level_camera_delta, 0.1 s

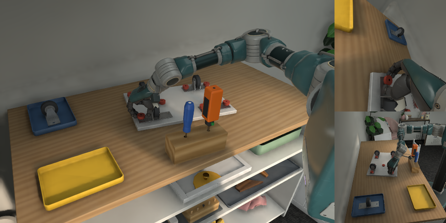R -84 518 789, 5 98 20, -98 1 21, 28, tips 18 26 123, 24 68 125, 5 70 125, -10 40 62, -21 40 56. Base. Camera 557, 1 54 84, 100 -3 0

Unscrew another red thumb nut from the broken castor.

R498500499501551499499t499500500i500499500m500500500r500500500l500500500 B500500500
